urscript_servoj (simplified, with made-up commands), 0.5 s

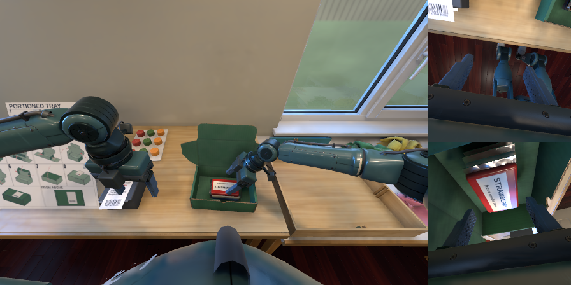R joints 76 33 -100 94 95 -46 144, 455 -26 86, 0 53 -85, -100 0 0, 80. L joints 86 64 -79 138 94 -96 74, 303 217 242, 0 -1 -100, 0 -100 1, 80. Torso joints 448. Base. Camera 113 7 583, 75 6 -66, 8 -100 0
right: servoj([1.3184, 0.5845, -1.7388, 1.6429, 1.6567, -0.8042, 2.5085])
right: rq_move(70)
left: servoj([1.4927, 1.1216, -1.3712, 2.4118, 1.6481, -1.6743, 1.2877])
left: rq_move(69)
set_torso([0.448])
set_base([0.000, 0.000, 0.0000])

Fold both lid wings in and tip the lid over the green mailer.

right: servoj([1.4422, 0.5633, -1.6974, 1.6775, 1.8339, -1.1388, 2.0755])
right: rq_move(177)
left: servoj([1.4907, 1.1214, -1.3727, 2.4123, 1.6450, -1.6729, 1.2882])
set_torso([0.449])
set_base([0.000, 0.000, 0.0001])
